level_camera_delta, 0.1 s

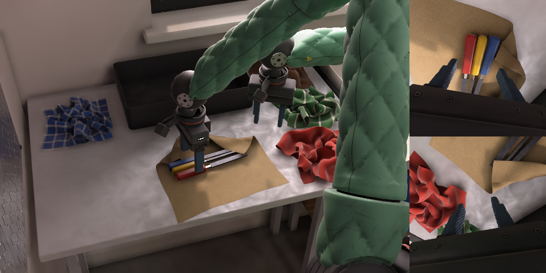R 164 850 1040, 0 100 0, -97 0 22, 50. L -32 902 955, 0 100 1, -41 0 91, 76. Camera 943, 0 66 75, 100 0 0

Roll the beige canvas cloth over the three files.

R500500500 L501516498500500500500
